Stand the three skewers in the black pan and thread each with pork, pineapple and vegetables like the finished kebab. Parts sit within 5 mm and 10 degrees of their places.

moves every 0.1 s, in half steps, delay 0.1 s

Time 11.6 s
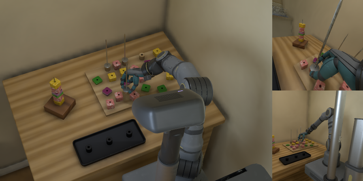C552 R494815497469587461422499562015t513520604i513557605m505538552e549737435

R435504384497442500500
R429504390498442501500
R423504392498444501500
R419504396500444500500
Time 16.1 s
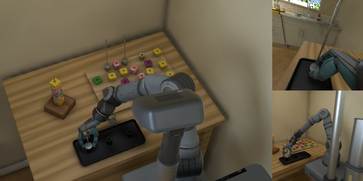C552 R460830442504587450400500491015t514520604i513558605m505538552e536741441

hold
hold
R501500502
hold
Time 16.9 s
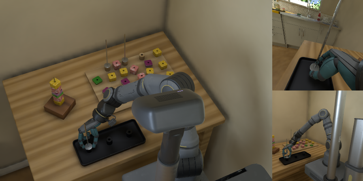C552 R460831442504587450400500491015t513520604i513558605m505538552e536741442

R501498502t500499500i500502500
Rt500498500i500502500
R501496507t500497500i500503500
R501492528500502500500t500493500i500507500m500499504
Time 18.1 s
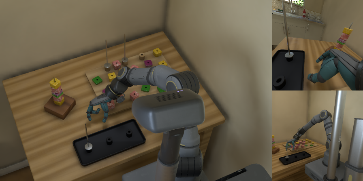C552 R468827473492587451401500517028t513511604i513567606m505537562e541743446

R575486646500550500500
R575486646500550500500
R574484647501548502500
R574486647503548500500
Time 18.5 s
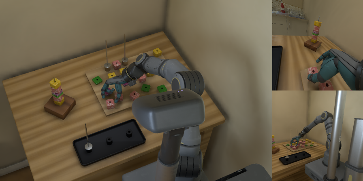C552 R480824497478586455410500544028t513511604i513567606m505537562e546745449

R574486647502548499500
R574486645500550500500
R574486645500550500500
R572486646501550502500
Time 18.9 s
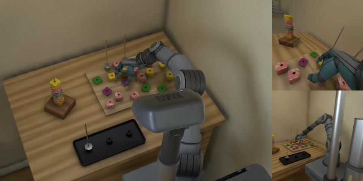C552 R492822522467587462425500566028t513511604i513567606m505537562e548750455

R570486646502550499500
R553492644502546499500
R531500634502540499500
R492514589501528502500
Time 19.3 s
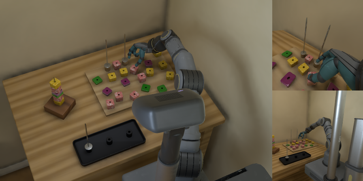C552 R503820546458587473446501584028t513511604i513567606m505537562e549760463

R461522541501518502500
R458518507
R472510498
hold
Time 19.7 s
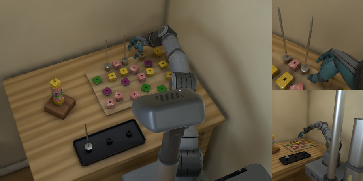C552 R500823557455586478457500590028t513511604i513567606m505537562e545768468

hold
hold
hold
hold
R485508492
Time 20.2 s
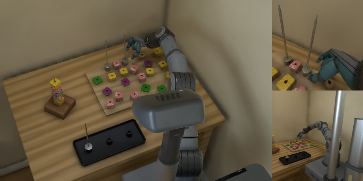C552 R499823557454586479458500591028t513511604i513567606m505537562e544768468

R471520485
R463534482
R470542486
R482534492
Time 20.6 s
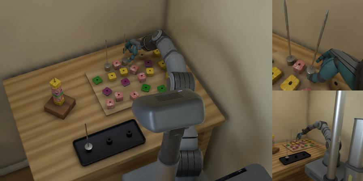C552 R494827554455586479458500591028t513511604i513567606m505537562e543767467

hold
hold
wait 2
Rt500505500i500495500
hold
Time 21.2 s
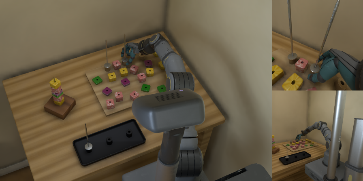C552 R493830554455587479458500591028t513511604i513567606m505537562e543768468

Ri500495500
Rt500504500i500494500
Rt499504500i499494500
Rt499504500i499494500
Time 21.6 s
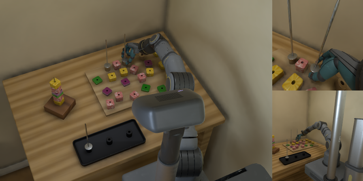C552 R493830554455587479458500591020t513516604i513561606m505537562e543768468

Rt500504500i500494500
Rt500501500i501496499
Rt500505499i501493498m500500499
Rt501509498i502489497m500500497
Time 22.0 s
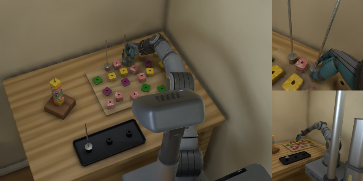C552 R493830554454587479458500591016t513518605i513557606m505537562e543768468

R502498499t501510498i501490497
R502494499t500510498i501489497m500500497
R502488499m500500497
R503484500t501510498i502488497
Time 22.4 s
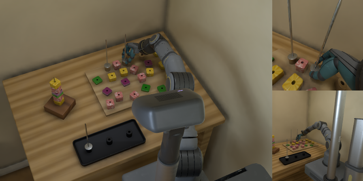C552 R493830554455587479458500591015t513519604i513557605m505537559e543768468

R502484499m500500497
R500488500t502511498
R500492500i501488497m500500498
Rm500500498
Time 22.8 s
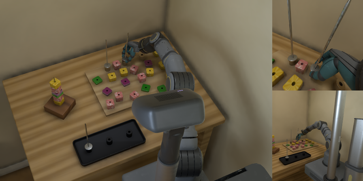C552 R493828554454586479458500591015t513519604i513556605m505537556e543767467

hold
hold
Rm500501499
hold
R502498499
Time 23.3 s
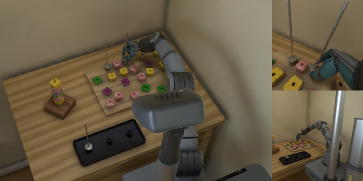C552 R493828554455586479458500591015t513519604i513556605m505537553e543767467

hold
hold
hold
R502474499
R500450494
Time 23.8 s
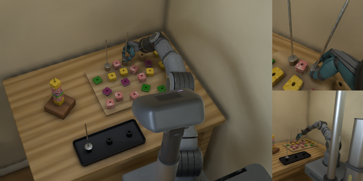C552 R493827554454586479458500591015t513519604i513556606m505538553e543767467

R497430479
R495428457500496500500
R490446424500486500500
R488468397500476500500
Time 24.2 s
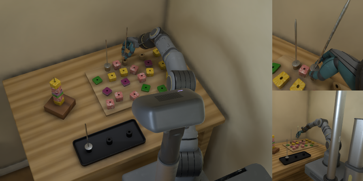C552 R492817550455587479457500590015t513519604i513556605m505538553e543761464

R484488377499466498500
R482498371499458498500
R482502368499454498500
R482502368500452500500
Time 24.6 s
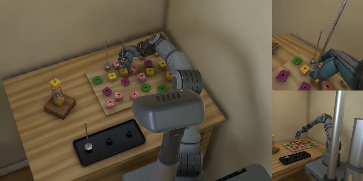C552 R490815530460587471441500581015t513519604i513556605m505538553e546750454

R480502367500450500500
R480502367498450501500
R480504367497450500500
R480504367497452500500
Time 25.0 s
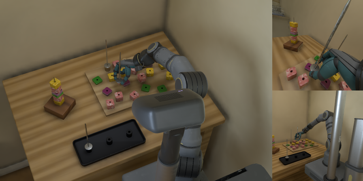C552 R487815508469587462422499562015t513519604i513556605m505538553e548743447

R479502368499452498500
R482502368500452500500
R479502368498450501500
R480504367498452501500
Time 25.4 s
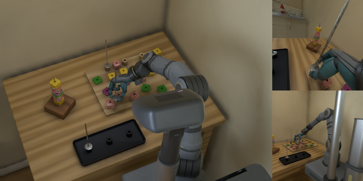C552 R484816487480587455408500540015t513519604i513556605m505538553e547738439

R480508369497454500500
R482514371499458498500
R483522385499468498500
R488530400500480500500
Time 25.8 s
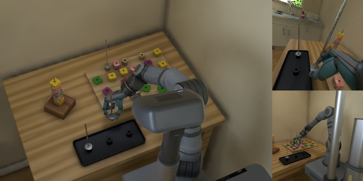C552 R481818465493587451401500516015t513519604i513556605m505538553e545735432

R490534421498490501500t500511497
R493534443
R497524466
hold
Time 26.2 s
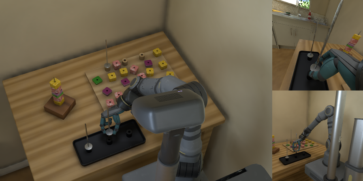C552 R480823452495587450400500509015t513519604i513556605m505538553e543734427

hold
hold
hold
hold
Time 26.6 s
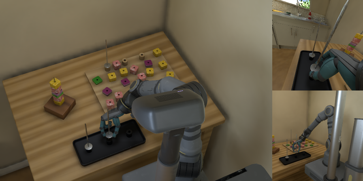C552 R480824451495587450400500509015t513519604i513556605m505538553e543734427

hold
R500500503
hold
hold
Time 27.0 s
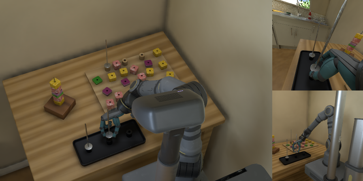C552 R479824451495587450400500509015t513519604i513556605m505538553e543734427

hold
R500502503
R498506504
R498508504
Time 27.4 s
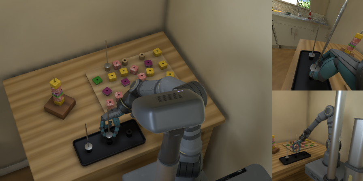C552 R479824451495587450400500509015t513519604i513556605m505538553e543734427

R500508503
R500508503
R500506500
R500504500
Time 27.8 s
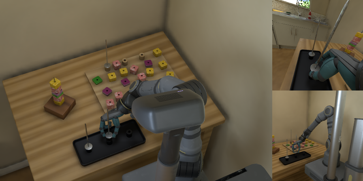C552 R479826451495587450400500509015t513519604i513556605m505538553e543734429

hold
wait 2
R501500502
R501504502
R501506502
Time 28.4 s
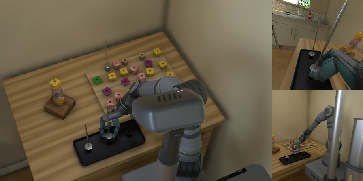C552 R479826451495587450400500509015t513519604i513556605m505538553e543734429

R500510500
R500510500
R500512500
R500514500
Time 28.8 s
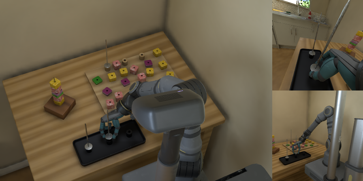C552 R479828451495587450400500509015t513519604i513556605m505538553e543735431

R500514500
R500514500
R500514500
R501512502
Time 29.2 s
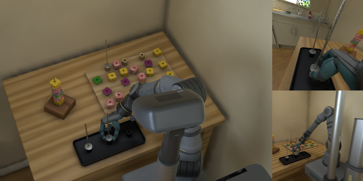C552 R479830451495587450400500509015t513519604i513556605m505538553e543736433

hold
hold
hold
hold
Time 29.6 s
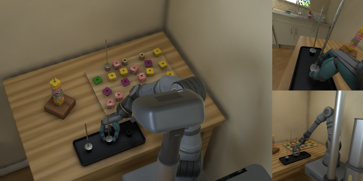C552 R479832451495587450400500509015t513519604i513556605m505538553e543736434

R500500500t501506499i501494499
R500502500t499500500i500499500
R500500500t500499500i500501500
Rt500498500i500501500
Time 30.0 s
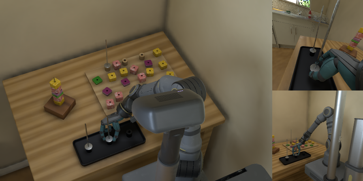C552 R479832451495587450400500509017t513518604i513557606m505538553e543736434

R500498503t500498500i500502500
R502496509t500498500i500503500
R503490529t500492500i500510500m500499503
R506478550t500494500m500499506
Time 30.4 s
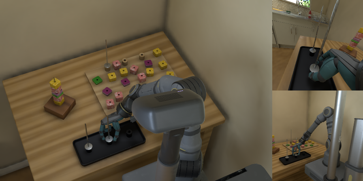C552 R479831451495587450400500509021t513515604i513560606m505538553e543736434

R506442566t500497500m500499506
R507412573m500500505
R510406594m500500504
R513422620500504500500
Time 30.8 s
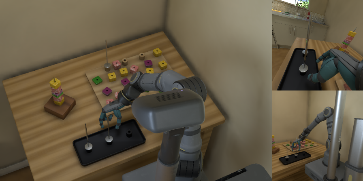C552 R480822462495587450400500509029t513511604i513568606m505537560e544736434

R516452644500514500500
R519476657500528500500
R520492662500540500500
R520498662500548500500
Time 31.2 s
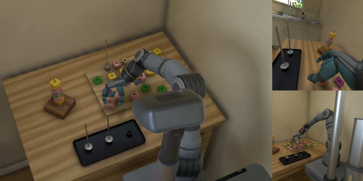C552 R482814485491587451402500518029t513511604i513568606m505537562e545740442

R520500662500550500500
R520500662500552500500
R520502665503554500500
R519502663503554500500
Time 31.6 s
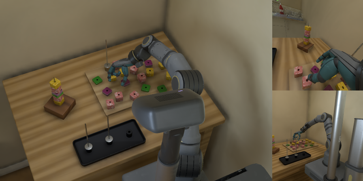C552 R485814511478586454410501544029t513511604i513568606m505537562e546748453

R519502663503554500500
R513506660501554502500
R493520646501552502500
R469538621501548502500
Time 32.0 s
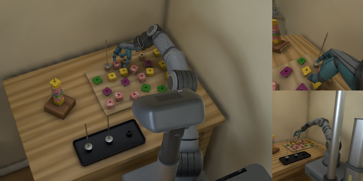C552 R488814538466587463427501568029t513511604i513568606m505537562e543760463

R451550571501536502500
R444552524503524500500
R458536497
hold
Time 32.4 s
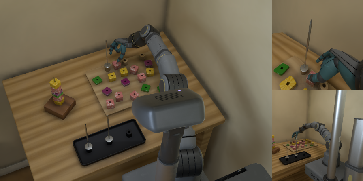C552 R480822549460587470441500581029t513511604i513568606m505537562e538772469

hold
hold
hold
R487508490
R474518482
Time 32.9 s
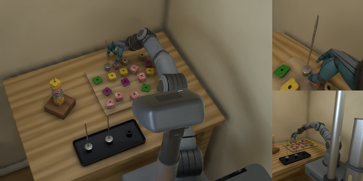C552 R478823548459587472442500582029t513511604i513568606m505537562e537770468

R469532476498500501500
R473540481
R484532487
hold
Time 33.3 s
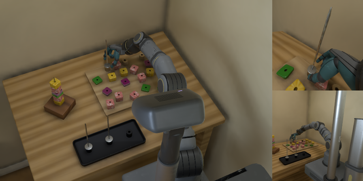C552 R474827546459587471443500582029t513511604i513568606m505537562e536769467

R499506498
hold
hold
hold
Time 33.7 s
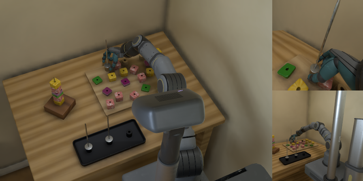C552 R473830545459586471443500582029t513511604i513568606m505537562e536770467

Rt500505500i500495499
hold
Rt500505500i500495500
Rt500504500i500496500
Rt500504500i500496500
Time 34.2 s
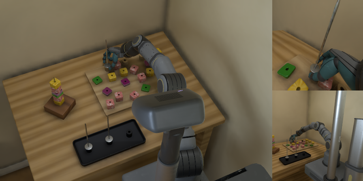C552 R473830545459586471443500582021t513516604i513563605m505537562e535770467

Rt500504500i500495500
Rt500504500i500496500
Rt500504500i500495500
Rt500502500i500497500
Rt500506499i501494499m500500498
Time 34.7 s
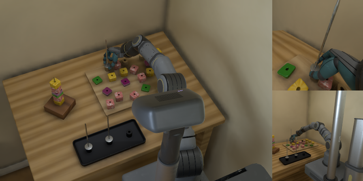C552 R473830545459586471443500582016t513519605i513559606m505537562e536770467

Rt501510497i502490497m500500497
hold
Rt501512497i501488497m500500497
R500494500
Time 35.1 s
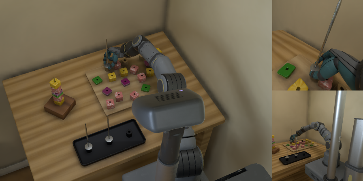C552 R473830545459586471443500582014t513520604i514557605m505537559e535770467

R500490500m500500497
R500484500
R503484500
Rm500500498
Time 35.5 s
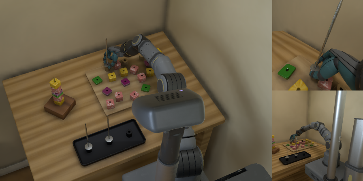C552 R473829545459586471443500582014t513520604i513557605m505537556e535769467

hold
R500496500
Rm500501498
hold
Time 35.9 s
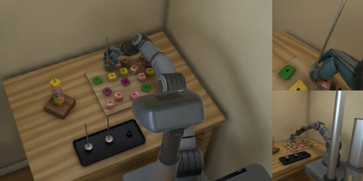C552 R473828545459586471443500582014t513520604i513557605m505537555e536769467

hold
hold
R503476500
R502452496
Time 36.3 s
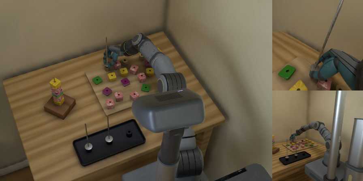C552 R473827545459586471443500582015t513520604i513557605m505538553e535769467

R503430482
R502426459
R504442428
R506464397
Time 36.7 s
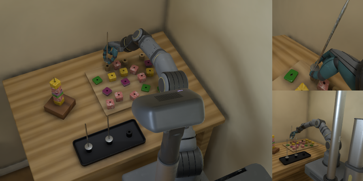C552 R473817541459587471443500582015t513520604i513557605m505538553e536763464

R510486376
R510496367499496498500
R509500366499482498500
R509500369499468498500
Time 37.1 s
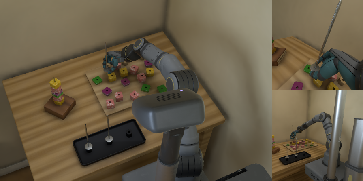C552 R475814522459587471442499582015t513520604i513557605m505538553e541747451

R511500369499452498500
R518502371499444498500
R527502372498440501500
R536502377498438501500
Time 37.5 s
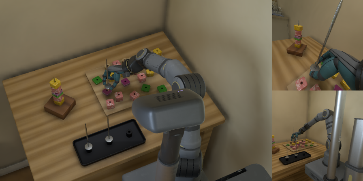C552 R477815500468587463424500565015t513520604i513557605m505538553e545740442

R552504382498438501500
R562506388497438500500
R572512393497438500500
R573518398497440500500
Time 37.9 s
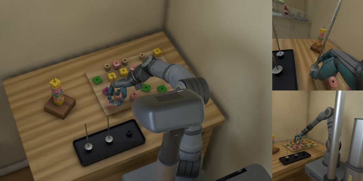C552 R486816481482587454407500536015t513520604i513557605m505538553e547736435

R564526408498452501500
R552532419500466500500
R536536435500480500500
R525534449499490498500
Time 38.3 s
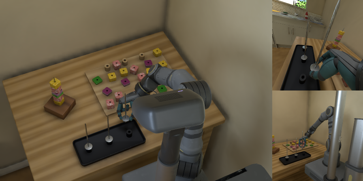C552 R496820465494587451401500512015t513520604i513557605m505538553e547734430

R515524469
hold
hold
hold
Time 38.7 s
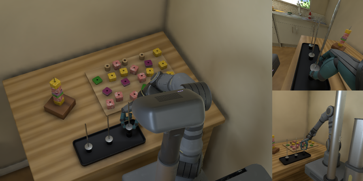C552 R499824460496587450400500509015t513520604i513557605m505538553e547734428

hold
R500502500
R500506500
R500510500
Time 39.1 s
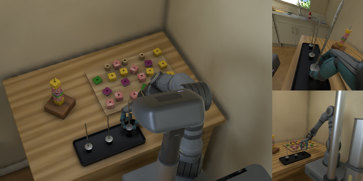C552 R499824460496587450400500509015t513520604i513557605m505538553e547734428

R498510501
R500508503
R501506502
hold
